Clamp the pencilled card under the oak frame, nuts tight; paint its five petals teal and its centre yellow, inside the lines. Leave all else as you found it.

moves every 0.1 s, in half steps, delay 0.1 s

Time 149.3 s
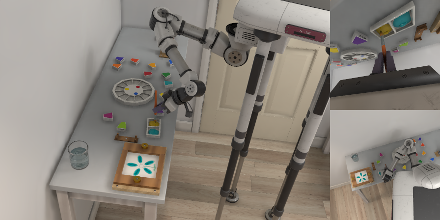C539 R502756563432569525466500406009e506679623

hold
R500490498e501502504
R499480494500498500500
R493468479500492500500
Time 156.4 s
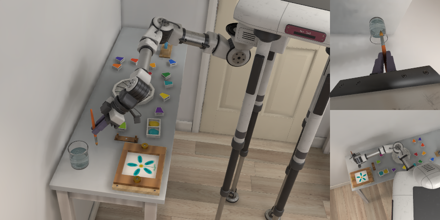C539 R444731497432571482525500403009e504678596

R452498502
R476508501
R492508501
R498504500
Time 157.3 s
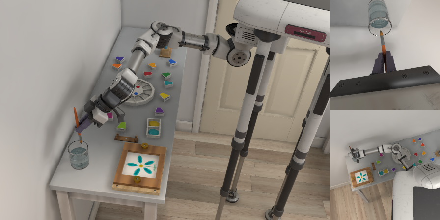C539 R432731498432571483524500403009e504682593

R486560498
R494572499
R502570502
R506554501
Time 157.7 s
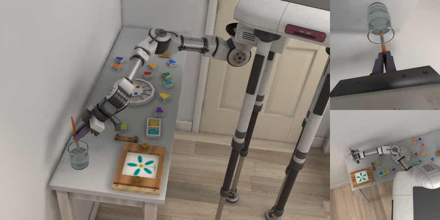C539 R429743498432571484524500403009e503688591

R502534502
R495514509
R486504514
R480500501
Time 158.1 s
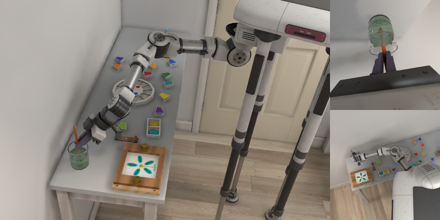C539 R430751498431571484524500403009e502692591

R483500482
R502500473
R520500481
R527498502e498498514
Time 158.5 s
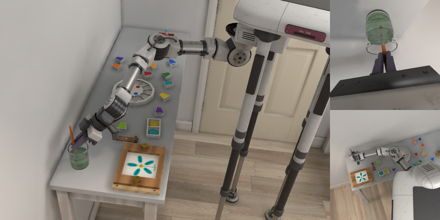C539 R427751496432571484524500403009e503693588

R519498522
R498500527
R478500517
R475502497
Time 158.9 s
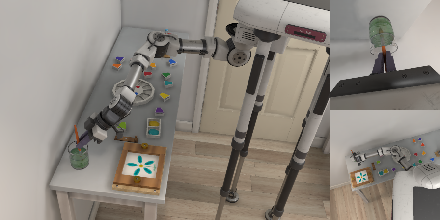C539 R430751499431571483524500403009e502692592

R483500480
R502498473
R520498481
R525500503
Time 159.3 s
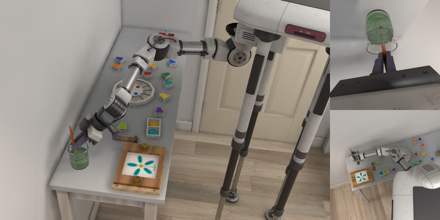C539 R427751496432571484524500403009e502694588

R519500520
R506492517
R495480505
R489460495
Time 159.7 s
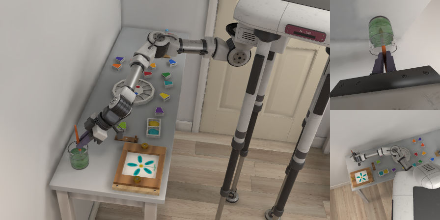C539 R431750498431571483524500403009e502692592

R487442496
R492432497
R496434499
R500448500
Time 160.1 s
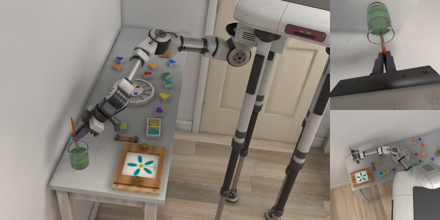C539 R429740498432571483524500403009e503687591

R500468500
R498486500
R500496500
hold
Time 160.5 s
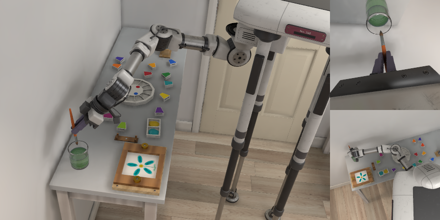C539 R429732498432571483524500403009e504683591

R500500500
hold
R502494502500500498500
R505490505501500494500
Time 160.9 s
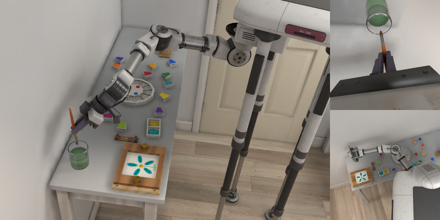C539 R429732498432571483524500403009e504683591

R512496511502502486500
R519508518503506477500
R525516523504508471500
R530518526506508467500
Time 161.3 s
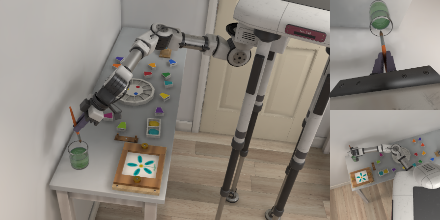C539 R431731500439578485522499402009e504683591

R534518530505508465500
R534516530505508465500
R534518530507508463500
R534518528505508463500
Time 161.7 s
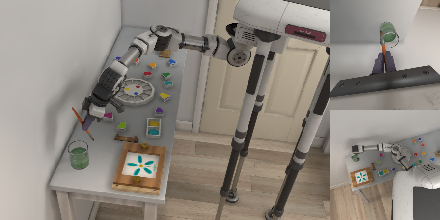C539 R438735506459591492516498401009e503684592

R536520527505508463500
R538522529505508465500
R540524529503508465500
R541526531503508463500
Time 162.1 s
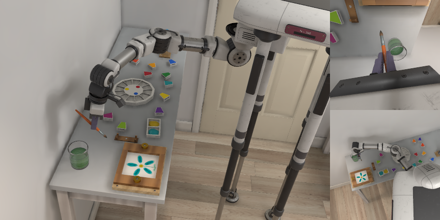C539 R446739512485599497510498400009e503687591

R541528531503508463500
R542530531503508463500
R543534533501508464500
R545536534501508464500
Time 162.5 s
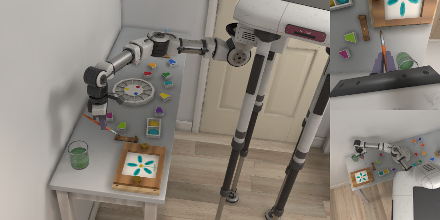C539 R455745518512599499504498400009e502693592

R547538534501508462500
R549538532499508462500
R547540534499510464500
R547540534499508464500
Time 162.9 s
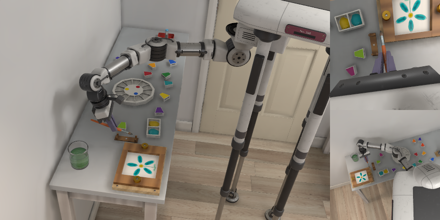C539 R465753526538592497497498400009e501701597

R547540534499508464500
R544540530499508466500
R536546525500506470500
R527552521499504478500
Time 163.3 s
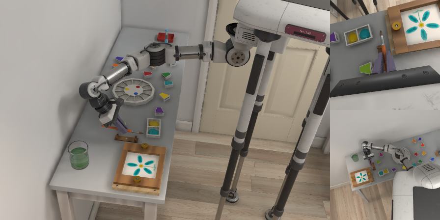C539 R475762533561579493490499400009e501712603

R514544512500502488500
R505530503
R502514500500500500500
hold
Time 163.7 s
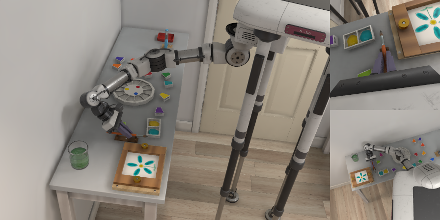C539 R478771536569572492489500401009e502719604

hold
hold
hold
R500502498
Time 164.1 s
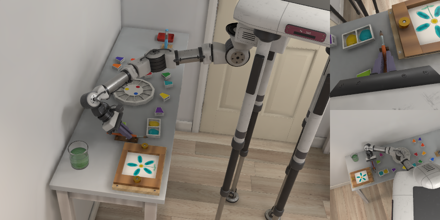C539 R478772536569572492488500401009e502719604

R500504500
R500506500
R500506500
R500506500
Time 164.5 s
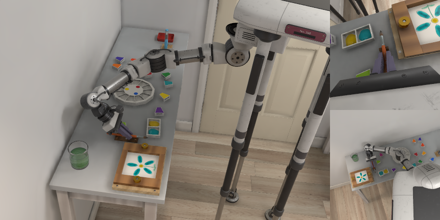C539 R478772536569572492488500401009e502719604

R500508500
R500508500
R500506500
R500504500
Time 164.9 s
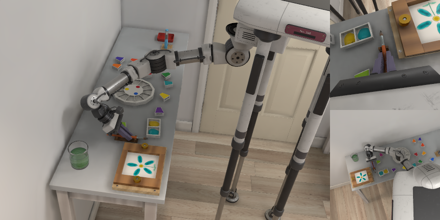C539 R478774536569572492488500401009e502720604

R500500500
hold
hold
hold
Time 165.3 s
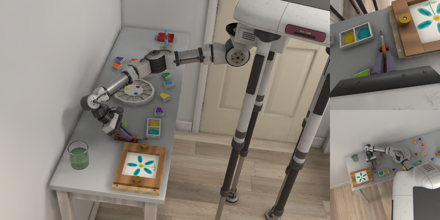C539 R478774536569572492488500401009e502720604

hold
hold
R500500500500500500517
hold
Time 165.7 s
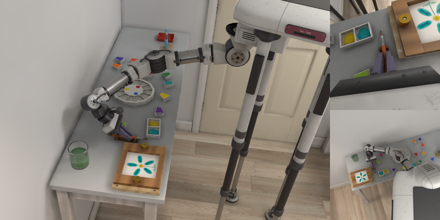C539 R478774536569572492488500401009e502720604

hold
hold
hold
hold
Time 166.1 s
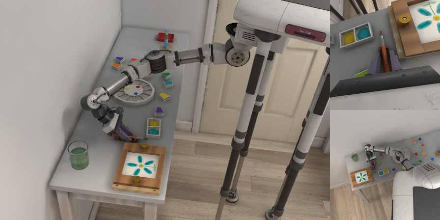C539 R478774536569572492488500401026e502720604

hold
hold
R500490500
R500478500500500500503
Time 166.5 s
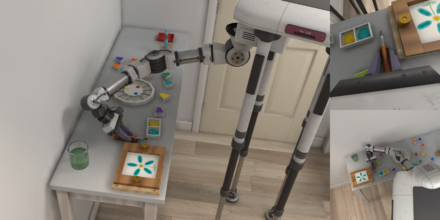C539 R478774536569572492488500401026e502720604

R498460500500500502500
R494442501501500506518
R482426502502500514500e494440515
R472420504503500524528e492420513
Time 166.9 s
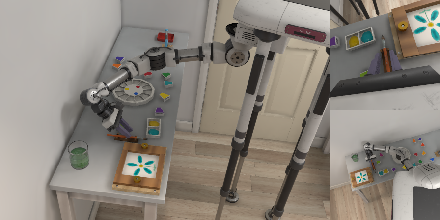C539 R478766536567574492488500401028e501716606

R470428504503500526500e496428515
R476442503503500522504e502446514
R482462502502500516500
R488478502501500510500
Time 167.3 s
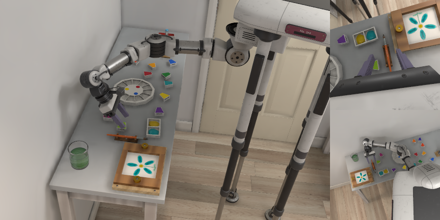C539 R472751536554584494488500401060e500702609

R494490501
R498496500
hold
hold
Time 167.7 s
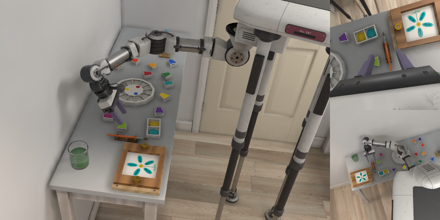C539 R471748537550586494488500401060e500699609

hold
hold
hold
hold
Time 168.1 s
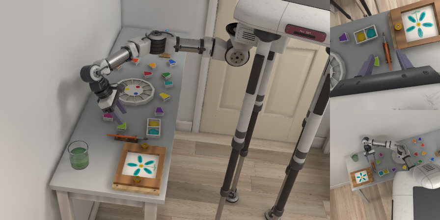C539 R471748536550586494488500401060e500699609

hold
hold
hold
hold
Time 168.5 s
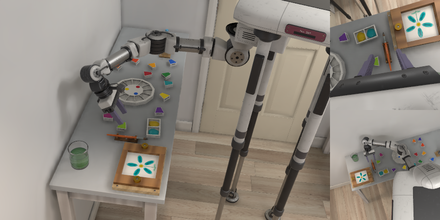C539 R471748536550586494488500401060e500699609

hold
hold
hold
hold
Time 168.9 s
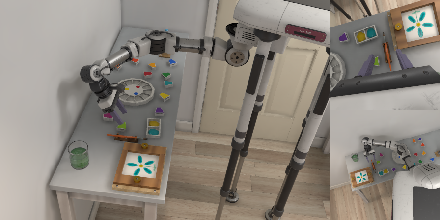C539 R471748536550586494488500401060e500699609

done
